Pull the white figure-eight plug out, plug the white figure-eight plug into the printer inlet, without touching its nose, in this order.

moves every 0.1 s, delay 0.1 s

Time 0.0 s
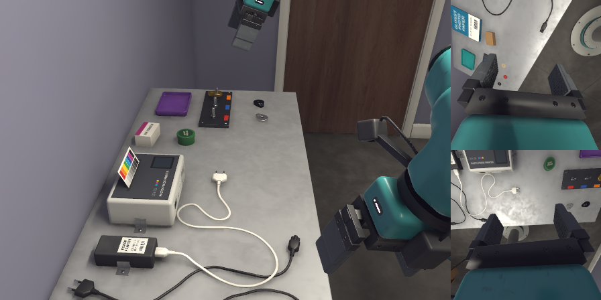C532 R509578481465593505494492599094 L540595340468592523594527521094

hold
R499502497
R498506493500500501494
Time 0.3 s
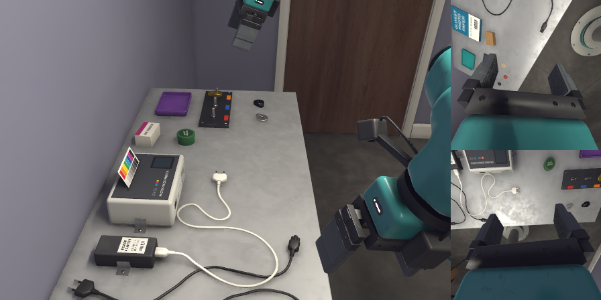C532 R509578481465593505494492599094 L540595340468592523594527521094

R495514484499501502500
R493521475499501503491
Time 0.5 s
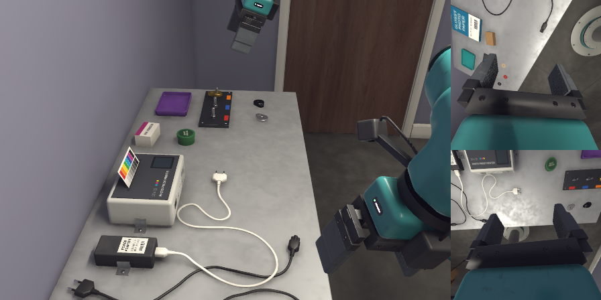C532 R508580479464593505494492599088 L540595340468592523594527521094

R490527468499501504500
R489531464499501505496
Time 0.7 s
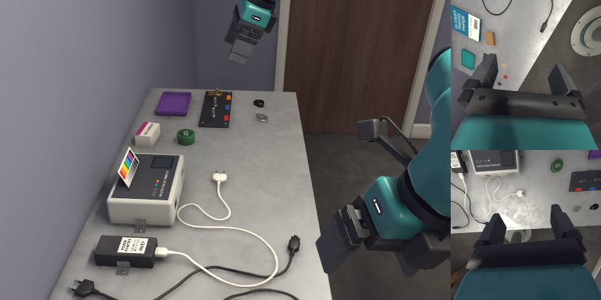C532 R506585473462592505495492600082 L540595340468592523594527521094

R489533461499502505500
R489533461499502505494
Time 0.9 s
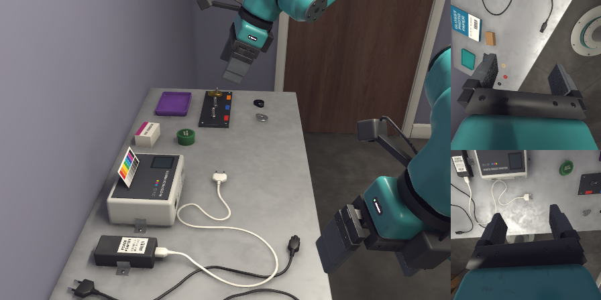C532 R504592465458591505496493600078 L540595340468592523594527521094

R488534461498501505500
R488533461498501505495
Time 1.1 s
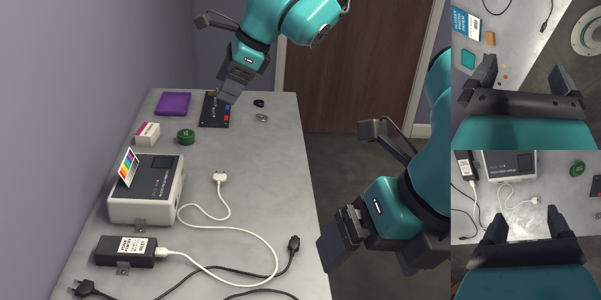C532 R501600456455589505498493600072 L540595340468592523594527521094

R489533461498502505500
R489533461498502505495
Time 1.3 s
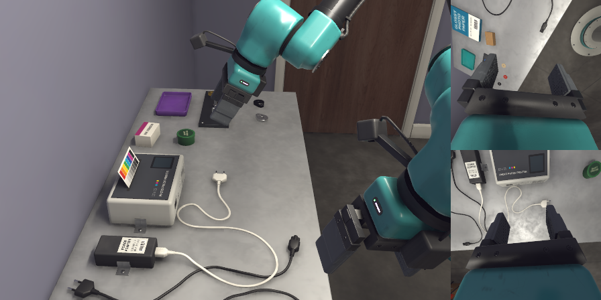C532 R498607448452588505500494600067 L540595340468592523594527521094

R488534460499501505500
R488533461499501505495
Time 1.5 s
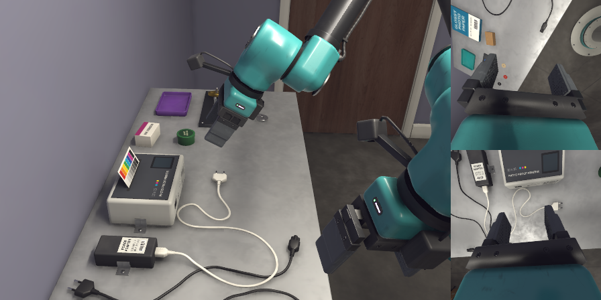C532 R497612441450587504501495600062 L540595340468592523594527521094

R488533461498501506500
R488533461498501506494
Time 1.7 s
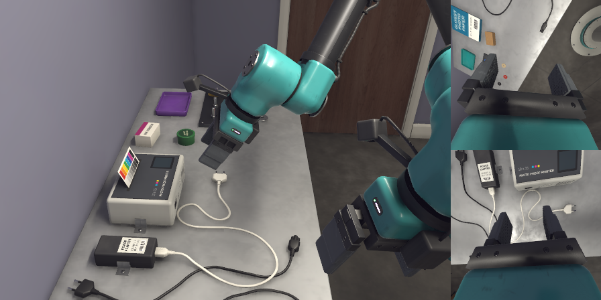C532 R493621430446584504502496600057 L540595340468592523594527521094

R488533461498502505500
R487533461499502505496
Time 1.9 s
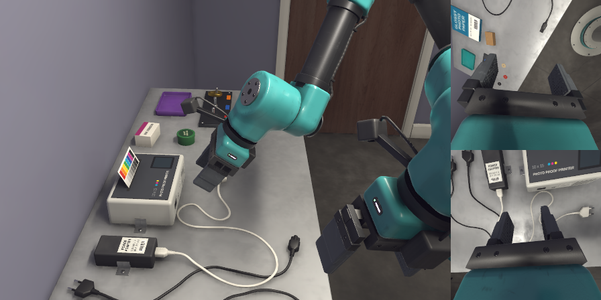C532 R491629422443582504504497600051 L540595340468592523594527521094

R488531463499501505500
R490529466498501505500
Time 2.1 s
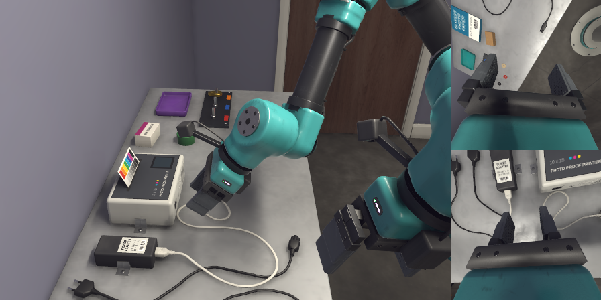C532 R488636414440580505505498600047 L540595340468592523594527521094

R492522474
R494514483499501502500
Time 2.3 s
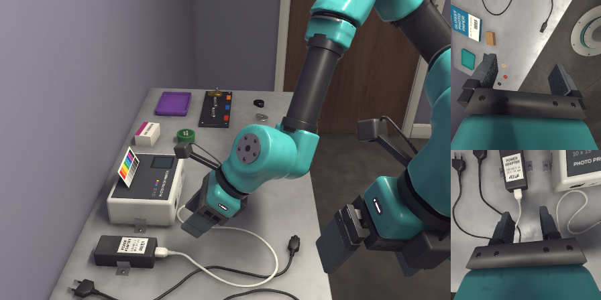C532 R486642407438578504506500600047 L540595340468592523594527521094

R497507491
R499504497500500501500
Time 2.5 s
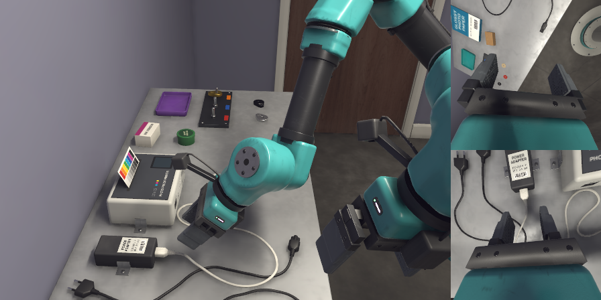C532 R485644403437578504507500600047 L540595340468592523594527521094

R500500500
hold
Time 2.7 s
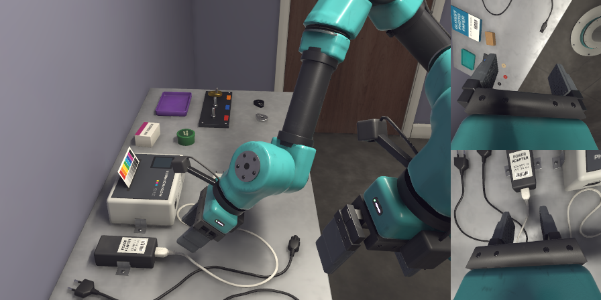C532 R485645403437577504507500600047 L540595340468592523594527521094

R500499500500500500497
R498502500
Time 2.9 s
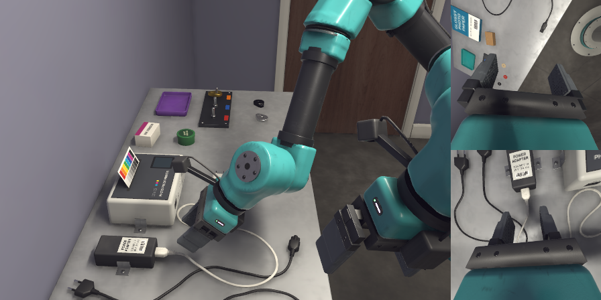C532 R485645403436577504507500600047 L540595340468592523594527521094

R495506501500500500494
R490512502
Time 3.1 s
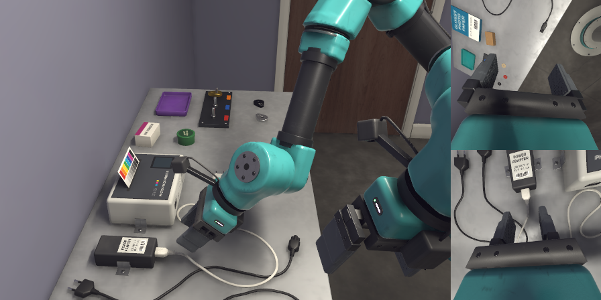C532 R485645403437577504507500600040 L540595340468592523594527521094

R486517502500500500495
R484520501
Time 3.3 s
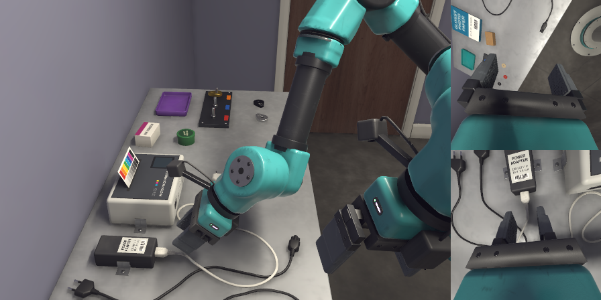C532 R482648404437577504507500600034 L540595340468592523594527521094

R484519501500499500500
R487515501
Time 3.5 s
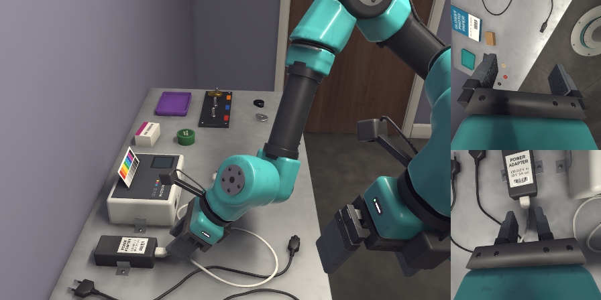C532 R479652404437577504507500600033 L540595340468592523594527521094

R491511500
R494508500
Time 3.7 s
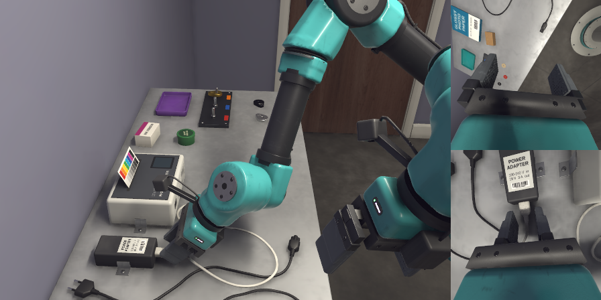C532 R476656404437577504506500600033 L540595340468592523594527521094

R495507501
R496505501
